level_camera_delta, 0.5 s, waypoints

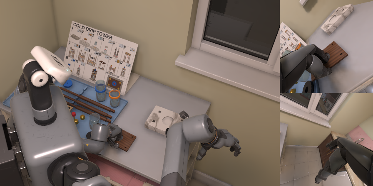R 285 1037 733, 0 100 0, 92 0 40, 96, tips 17 -13 122, 29 106 123, 6 107 125, -18 107 121. L -78 1513 1118, -8 99 6, -51 2 -86, 21, tips 17 -29 123, 25 -65 124, 6 -66 125, -14 -43 57. Base. Camera 2315, 2 72 69, 100 -3 0

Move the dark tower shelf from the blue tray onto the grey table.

R500500500 L500500500500500500521t500511500i501490500m500490500r500502505 B500500500
